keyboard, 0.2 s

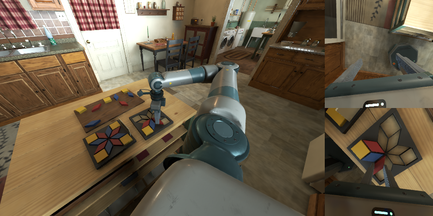R -28 495 462, 0 100 0, 12 0 99, 33. L -506 281 -289, 0 100 0, 52 0 85, 128. Base. Head -59 41. Camera 539, 0 66 75, 100 0 0

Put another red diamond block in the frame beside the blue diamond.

R> f5 x9
